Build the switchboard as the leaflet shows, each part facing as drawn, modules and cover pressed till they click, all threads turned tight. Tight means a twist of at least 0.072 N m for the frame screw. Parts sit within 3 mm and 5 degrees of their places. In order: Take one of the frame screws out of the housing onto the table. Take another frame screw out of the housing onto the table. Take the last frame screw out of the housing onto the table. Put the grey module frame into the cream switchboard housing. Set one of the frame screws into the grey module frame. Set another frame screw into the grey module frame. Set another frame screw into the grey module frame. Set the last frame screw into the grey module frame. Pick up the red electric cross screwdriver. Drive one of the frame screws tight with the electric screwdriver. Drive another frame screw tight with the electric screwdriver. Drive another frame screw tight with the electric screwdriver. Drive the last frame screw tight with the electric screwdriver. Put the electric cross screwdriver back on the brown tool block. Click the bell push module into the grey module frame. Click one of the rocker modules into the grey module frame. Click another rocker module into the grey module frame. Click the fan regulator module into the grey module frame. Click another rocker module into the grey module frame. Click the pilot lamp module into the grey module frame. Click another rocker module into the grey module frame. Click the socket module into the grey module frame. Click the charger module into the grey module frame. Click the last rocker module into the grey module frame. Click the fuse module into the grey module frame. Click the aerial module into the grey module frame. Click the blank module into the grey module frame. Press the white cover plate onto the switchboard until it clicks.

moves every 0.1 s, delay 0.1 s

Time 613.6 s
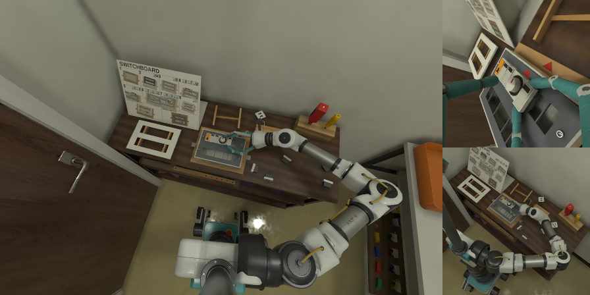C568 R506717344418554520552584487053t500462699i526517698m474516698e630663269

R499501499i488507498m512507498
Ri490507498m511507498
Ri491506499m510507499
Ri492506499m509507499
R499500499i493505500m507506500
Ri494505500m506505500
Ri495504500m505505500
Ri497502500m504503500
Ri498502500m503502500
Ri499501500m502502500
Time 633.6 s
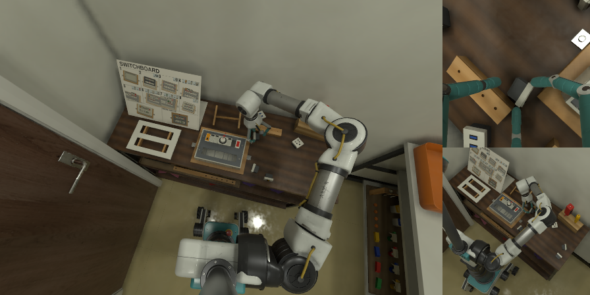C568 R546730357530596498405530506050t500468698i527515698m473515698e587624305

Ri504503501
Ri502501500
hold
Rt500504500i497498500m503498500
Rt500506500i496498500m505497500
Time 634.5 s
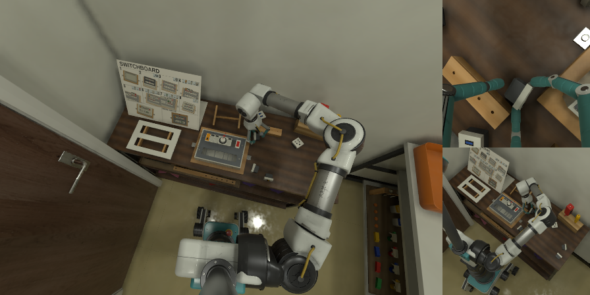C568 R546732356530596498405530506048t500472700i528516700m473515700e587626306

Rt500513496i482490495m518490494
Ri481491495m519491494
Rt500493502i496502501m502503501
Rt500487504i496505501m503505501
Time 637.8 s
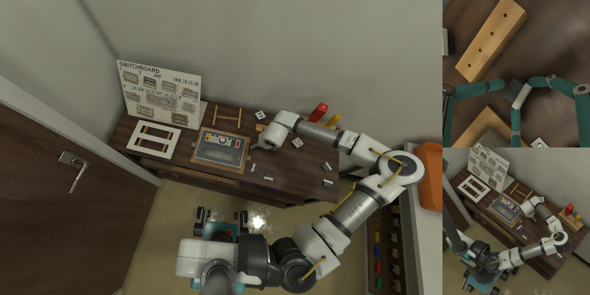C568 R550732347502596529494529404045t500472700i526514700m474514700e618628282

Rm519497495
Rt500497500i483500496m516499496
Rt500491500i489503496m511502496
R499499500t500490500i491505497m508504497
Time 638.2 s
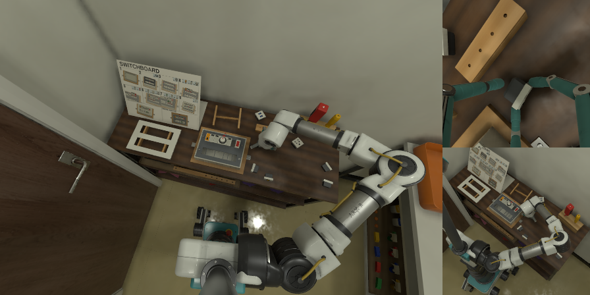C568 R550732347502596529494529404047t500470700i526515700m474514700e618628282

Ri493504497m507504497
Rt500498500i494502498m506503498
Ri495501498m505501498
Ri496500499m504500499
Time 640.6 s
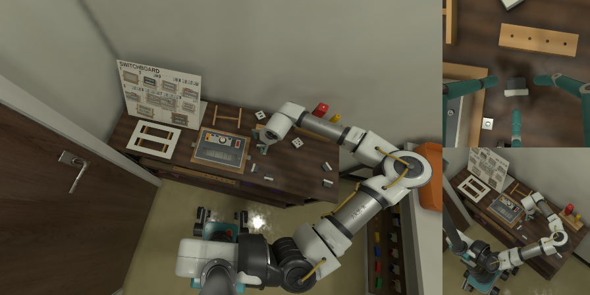C568 R550723345502598521587509451063t500462700i533519699m468519700e618624281

R499493494494433489500e502504499
R499493493494433489500e501502500
R498495493494433490500e502505501
R498496494494432491500e502504501
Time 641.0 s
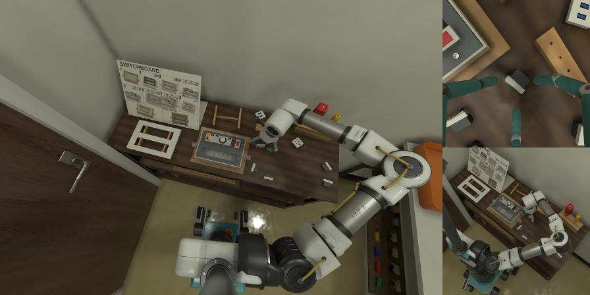C568 R550722343501599515596495526063t500462700i533519699m468519700e618625282

R499498495494432493500e501507502
R499500495495432494500e501508502
R499504495495437495500e501511503
R499509496496446496500e500510504
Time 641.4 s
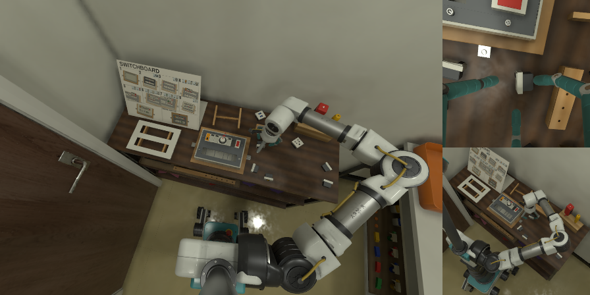C568 R550721340500600508548492587063t500462700i533519699m468519700e618626282

R499510498497461497500
R499507499498478499500
hold
hold
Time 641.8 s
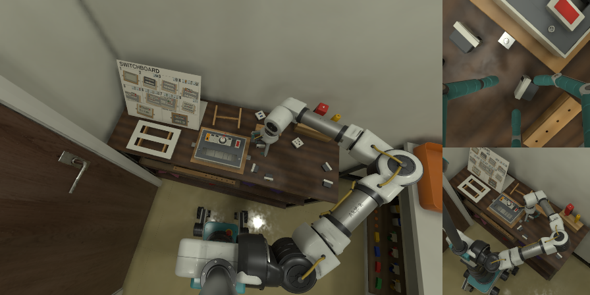C568 R550724339500600505507495600063t500462700i533519699m468519700e618629283

hold
hold
R498506498
R498513497t500503500i498499500m502499500
R498520497500500499500i496498500m505497499
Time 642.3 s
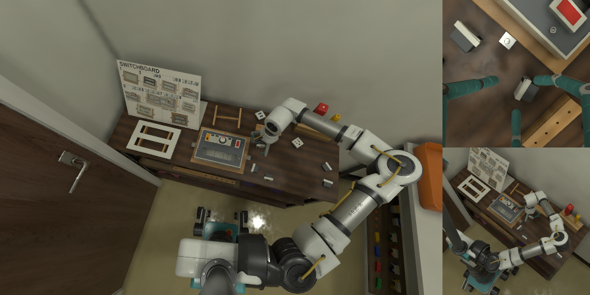C568 R550725339500600505506495600063t500462700i533519699m468519700e618629284

R498521498t500509498i489494498m512493497
R498517498t500502500i498499500m502499500
R499511498t500498501i503502501m496502501
Rt500496501m496504501
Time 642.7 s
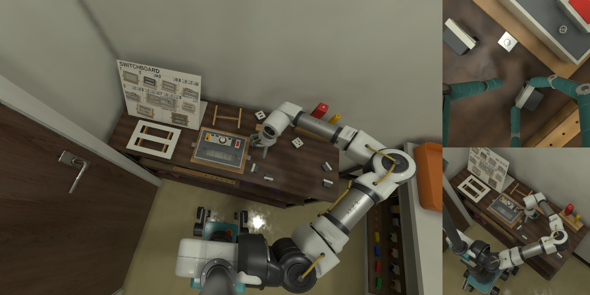C568 R549732339501600505506495600051t500468699i528515699m472515699e617632285

hold
hold
Rt500503500i497498500m502499500
Rt500505500i495497500m504498500
Rt500505500m504498500
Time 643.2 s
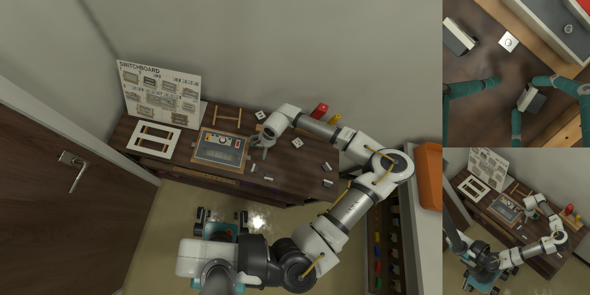C568 R549733339501600505506495600057t500466700i530517700m469518699e617633285

Rt500504500i496498500m504497500
Ri496498499
Rt500506498i490494497m510495498
Rt500512496i482490494m517491495
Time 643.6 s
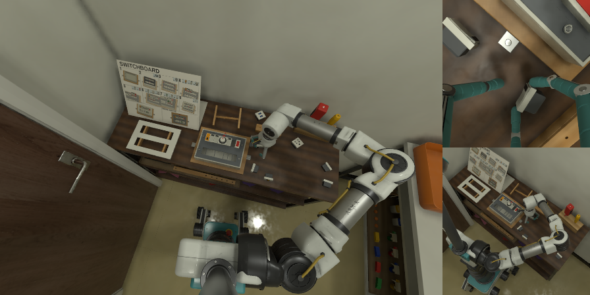C568 R549733339501600505506495600048t500472699i527515700m472515700e617633285

Rt500514496i478489493m521489493
Rt500508498i480493494m520492494
Rt500489504i499506502m504504501
Ri500508502
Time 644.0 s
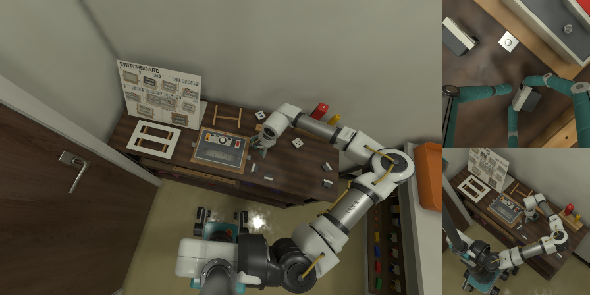C568 R549733339501600505506495600033t500486695i525506698m473509698e617633285

Ri499509502m505506502
Ri496505500m506503500
Rm507502500
Ri494501499m507500499
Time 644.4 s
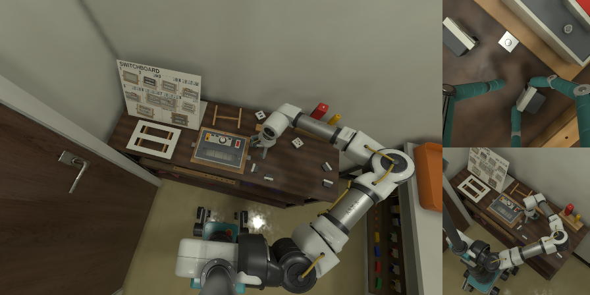C568 R549733339501600505506495600047t500473700i527516701m473516701e617633285

Ri493499499
Ri492498498m507498498
R499494500m508498498
R498484500501501501500i491497498m508497498
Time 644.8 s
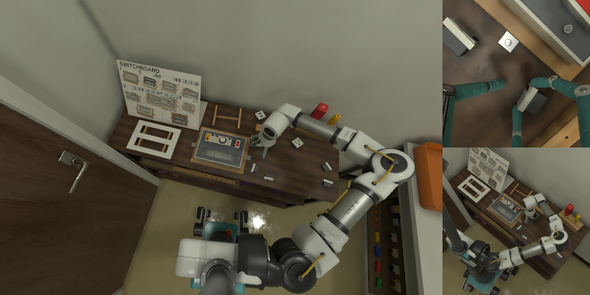C568 R549733339501600505506495600048t500473700i527517701m474516701e617633285

R496471500501509507500i491497498m509497498
R492458499502522517500i490496498e524498469
R485452500500535529500m510497498
R477451501497544537500i489496497m510497497
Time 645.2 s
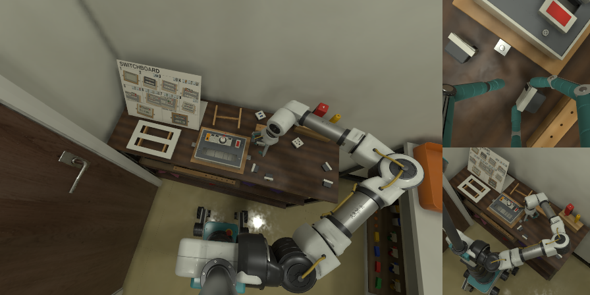C568 R547724339490599507521495598046t500473700i527515700m474515700e620632281

R468459502492548543500i488497497m511497497
R461467503486548546500i488497497
R456477503480546547500i488498497m512498497e521534470
R454486503475543549500i487498497e515537477
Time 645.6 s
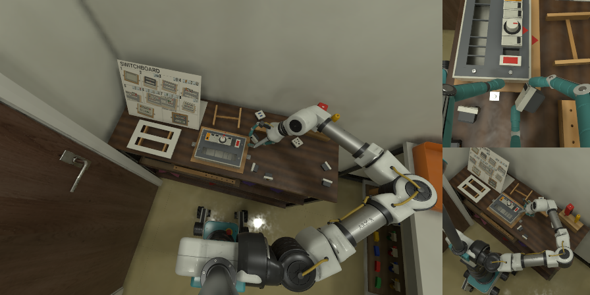C568 R533710341450585514564527572045t500473700i526514700m474514700e630639269

R456496504471538549500m513498497
R460504504467533549500i486498497
R469512503467527546500m514498497
R479520503470521540500
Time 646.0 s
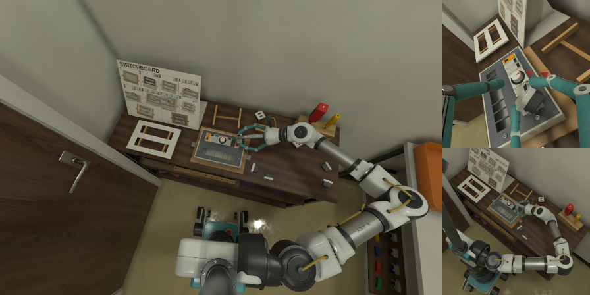C568 R517706342417553518556580523045t500473700i526514700m474514700e634651262

R488521502477514530500i485497497m515498497
R494514500487508518500
Ri484497497m516498497
hold
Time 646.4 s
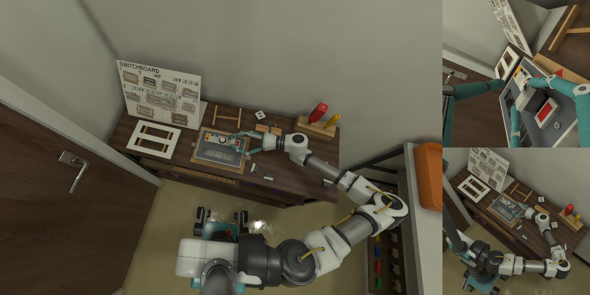C568 R512710343407529522528596493045t500473700i526514700m474514700e634667259

Ri483498497m517498497
hold
R498499499
Ri482497496m518498496
hold
R497498499i481497496m519498496
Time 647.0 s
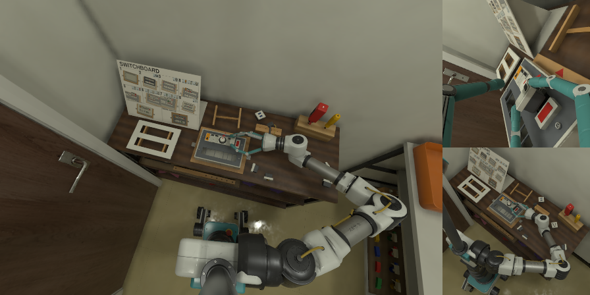C568 R512710343407528522527596493045t500473700i526514700m474514700e634668258

Rm519497496
Ri480497495
R499499499m520497496
Rm520497495
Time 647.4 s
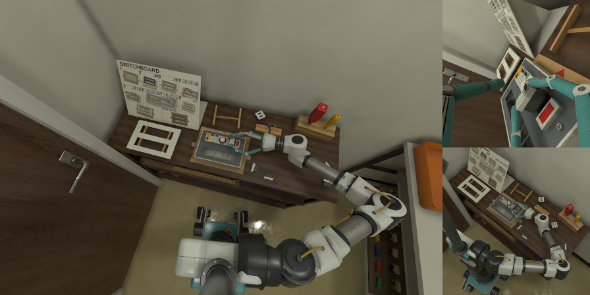C568 R511710343407528522527596493045t500473700i526514700m474514700e634668259

Ri479497495m521497495
hold
R499499499m522496495
R499502499i478497495
R500505500500500501500i478497494m522496494
R500508500i477497494m523496494
R501509500
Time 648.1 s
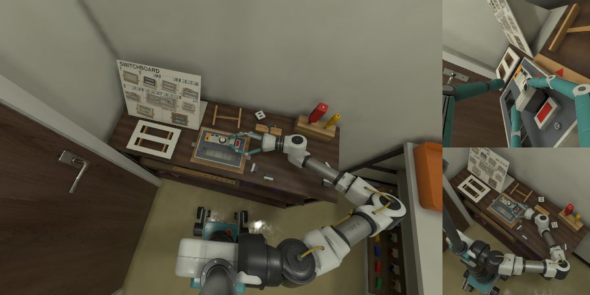C568 R512711343406528522527596493045t500473700i526514700m474514700e634669259

R501508499
R501506499i476497494m524496494
R501504498
R501503499i475496493m524496493
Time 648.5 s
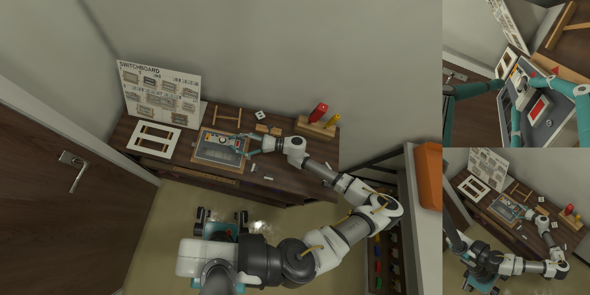C568 R512714343406527522526596493045t500473700i526514700m474514700e634671258

R501502499500500498500m525496493
R500501499499500496500
R497499499497500490500i474497493
R495498500496500483500m526497493e498465518
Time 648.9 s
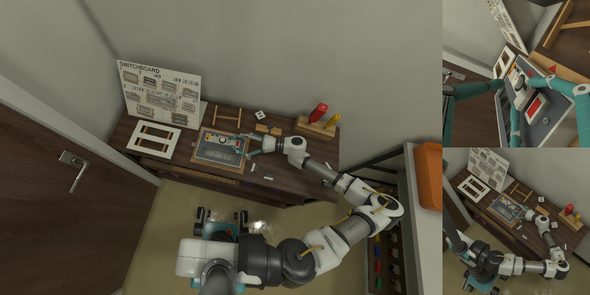C568 R513715343407529522529596493044t500473700i526513700m474513700e634671258

R494498500495500480500m526498493e496456523
R495500501495500480500i473499493m526498493
R497502500496500485500m527498493
R498504500t500498500i474501494m525500494
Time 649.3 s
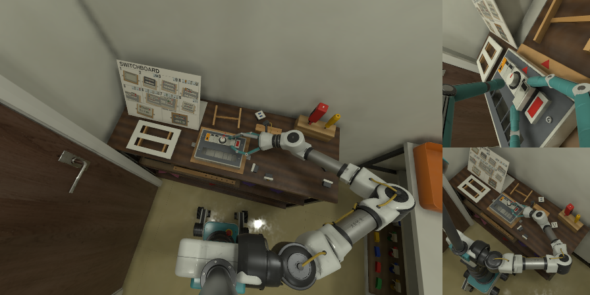C568 R512716343415549520547587488043t500473700i526511699m475512699e633658265

Rt500492500i480506495m520505495
Rt500490500i483509496m517508496
Ri485510496m515510496
Ri486507496m514507496
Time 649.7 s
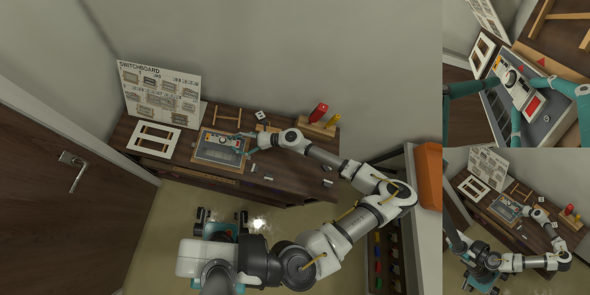C568 R512717343418553519552585487051t500464700i526515699m474515699e632653267

Ri487507497m513507497
Ri488507498m511507498
Ri489507498m510507499
Ri491507499m509507499
Ri492506499m508507499
Ri493506499m507506499
Ri494505500m505505500
